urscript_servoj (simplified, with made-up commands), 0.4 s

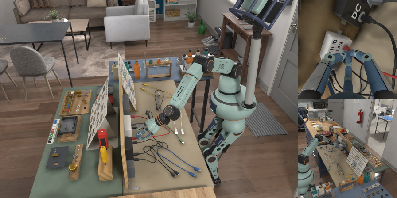R joints -39 54 72 96 -34 108, 664 384 949, 78 -3 -62, -62 5 -78, 1, tips 0 -3 146, 8 8 149, -7 8 148. Torso joints 293. Base. Camera 707 1479 1965, -8 -82 -57, -99 11 -2
servoj([-0.6762, 0.9360, 1.2520, 1.6828, -0.5948, 1.8931])
rq_move(254)
set_thumb([0.000, -0.003, 0.146])
set_index([0.008, 0.008, 0.149])
set_middle([-0.007, 0.008, 0.148])
set_torso([0.293])
set_base([0.000, 0.000, 0.0000])

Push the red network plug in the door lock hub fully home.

servoj([-0.6880, 0.9138, 1.2931, 1.6590, -0.6028, 1.9296])
rq_move(229)
set_thumb([0.000, -0.018, 0.146])
set_index([0.015, 0.008, 0.146])
set_middle([-0.016, 0.009, 0.146])
set_base([0.000, 0.000, -0.0004])
